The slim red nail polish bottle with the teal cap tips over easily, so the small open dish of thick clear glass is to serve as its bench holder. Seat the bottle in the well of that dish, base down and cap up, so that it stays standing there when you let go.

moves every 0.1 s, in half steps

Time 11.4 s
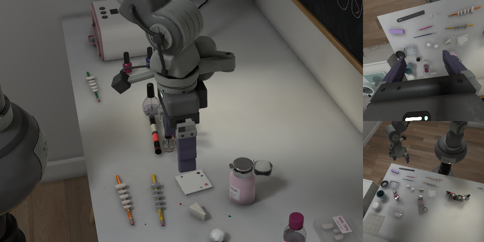C536 R495663451500600500476500597094e430566488

hold
R498504511500498497500
R497510530500494497492
R496522558502486493500
R493532588503480490494
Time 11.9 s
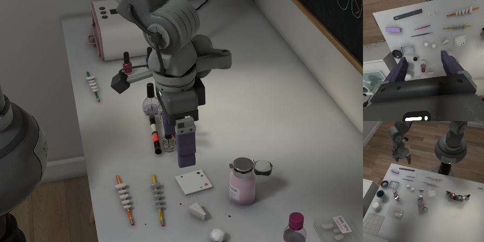C536 R495666457502600501471500596080e429565489

R491542609503474488500
R488544621505472486494
R488548628508470487500
R488548628508470487494
R488548628508470487500
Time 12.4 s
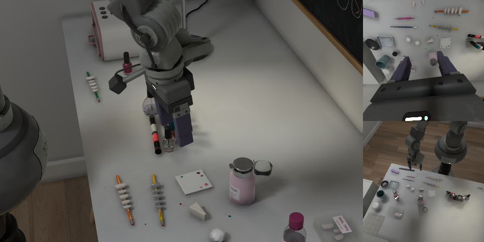C536 R493676482511599506452500588068e425561495

R488548628508470487494
R487548630510470487500
R487548630510470487494
R488548631512470489500
R488548631512470489494
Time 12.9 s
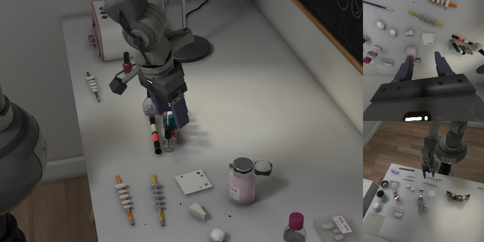C536 R490685507518597514436500576056e427562498

R487548630512470489500
R487548630512470489494
R486548632513468490500
R488552631514468489495
R488556628517466490500
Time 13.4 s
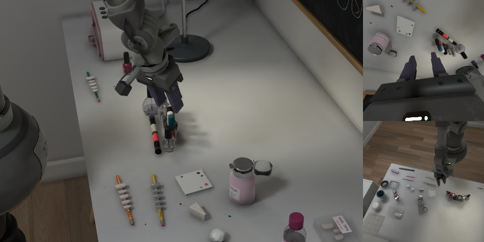C536 R487697537520594528419500558039e436568500

R487562624517464490500
R492564606518464491500
R496568582518464491500
R501560554517468492500
R503548530514476495500
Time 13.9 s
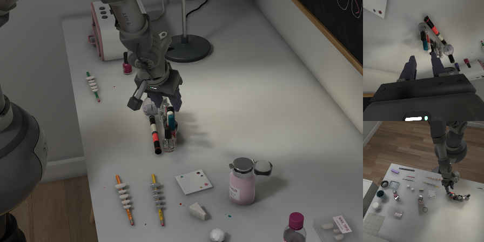C536 R485710556516589543407500536039e452584495

R502532516509484496500
R502522509506490498500
R500514503504494499500
R501508502503496500500
hold
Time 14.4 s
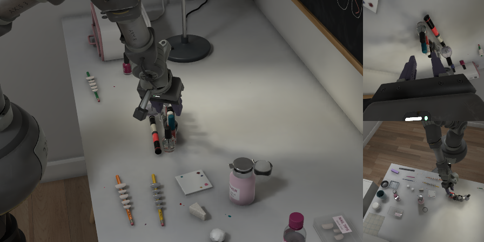C536 R485714558514587548404500529039e456592490

hold
hold
R498502501
R498514504
R497530510
R497544512
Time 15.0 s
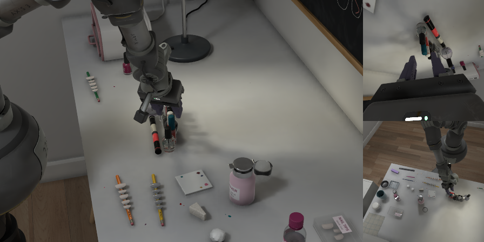C536 R485717559514587548404500529039e457594490

R498550514
R498544511
R502534509
R502522506
R501514504
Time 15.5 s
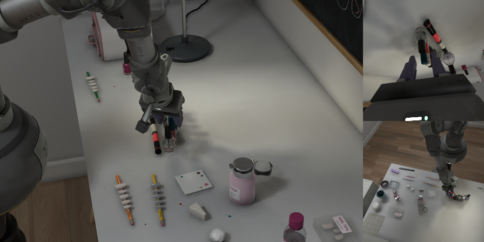C536 R485725561514587548404500529039e462601493

hold
hold
R500500500
R500500500500500500470
hold
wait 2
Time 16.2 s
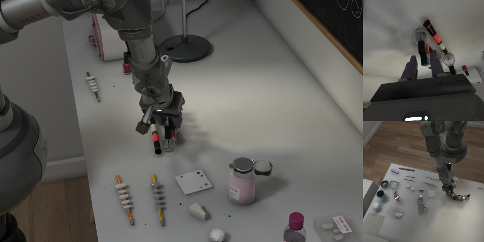C536 R485726561514587548404500529034e463602493

hold
hold
hold
R500500500500500500494
R500500500500500500504
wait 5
R504482499
R510460497
R524432495500502500500
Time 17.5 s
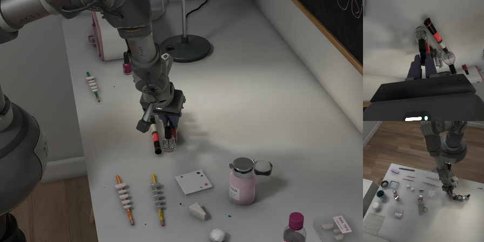C536 R486725561514587548404500529014e462600493

R535420487500508500500
R557428473500520500500
R575450457502532499500
R590472443502540499500
R592488436500544500500
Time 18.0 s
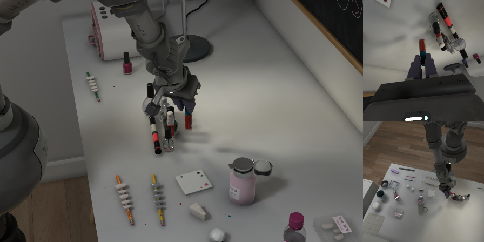C536 R498711555521587545410499544014e456590491

R592492436499544498500
R592494436499546498500
R592494436499546498500
R593494434499546498500
R591496435499546498500
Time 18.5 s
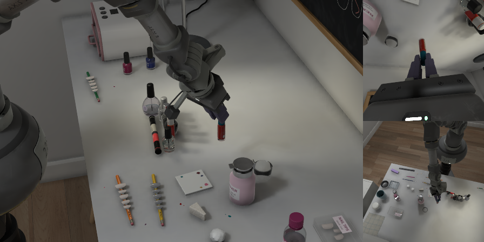C536 R518710541534587536429499570014e456591493

R589498436499546498500
R586502438499544498500
R580508443499540498500
R563516453499530498500
R547522465499522498500
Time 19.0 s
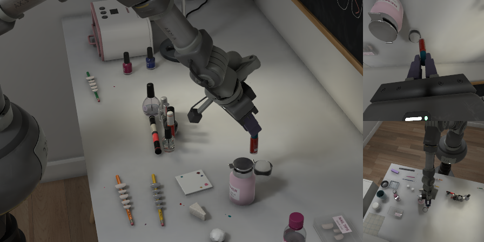C536 R536711529544587524453499588014e460594499

R527520480499512498500
R516516488499508498500
R510508493
hold
hold
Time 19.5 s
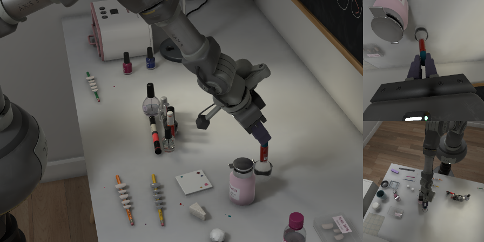C536 R540714526546587521459500591014e462597500

hold
R500500500
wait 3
R497512500
R497526500
R497540500
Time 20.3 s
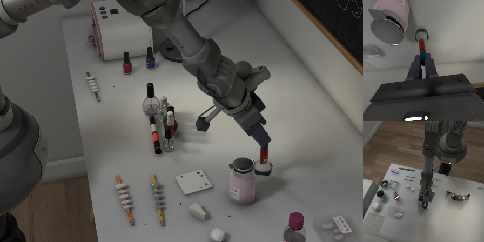C536 R540716526546587521459500591014e463599500

R498544501
R498540501
R498530501
R498522501
R500514500
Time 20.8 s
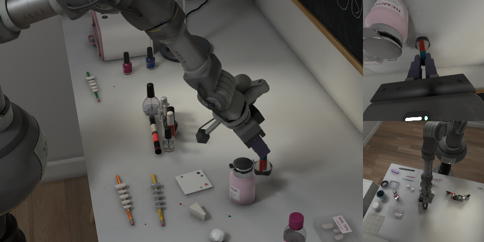C536 R540724526546587521459500591014e465605499

R500508500
hold
hold
R500500500500500500513
hold
hold
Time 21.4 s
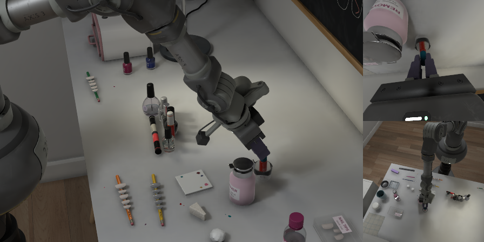C536 R540725526546586521459500591014e465606498

hold
hold
hold
R496490498500500500506
R489472496
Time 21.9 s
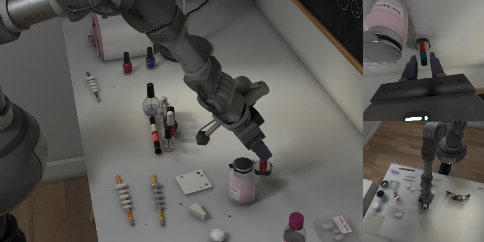C536 R540724526546586521459500591033e465606498

R478448491500500500511
R468424487
R464414485500500500506
R468420487
R474438489
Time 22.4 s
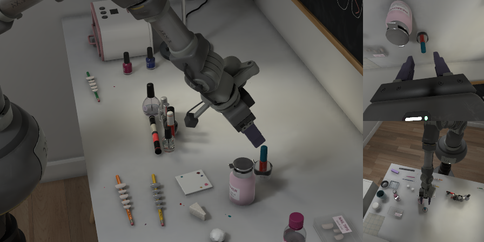C536 R534710523546586521459500591050e458592496

R484458492
R490476497
hold
R497496500500500503503
hold
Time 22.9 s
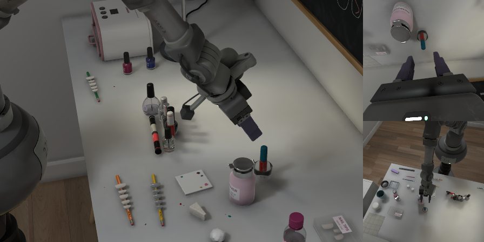C536 R532705522545587521459500591050e455587496

R500498500500500500500
hold
R500500500
hold
hold
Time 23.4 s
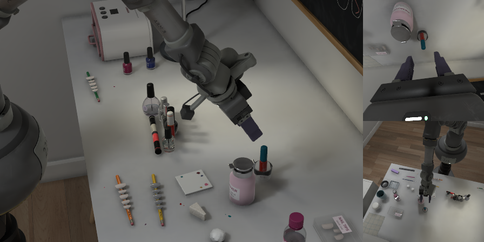C536 R532705522546587521459500591053e455587496

hold
hold
hold
hold
hold
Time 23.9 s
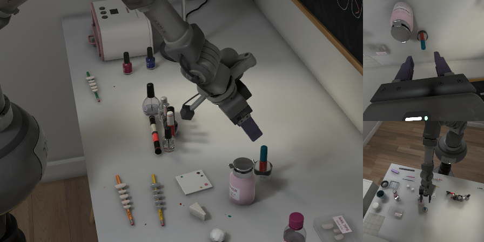C536 R532705522546587521459500591053e455587496

done
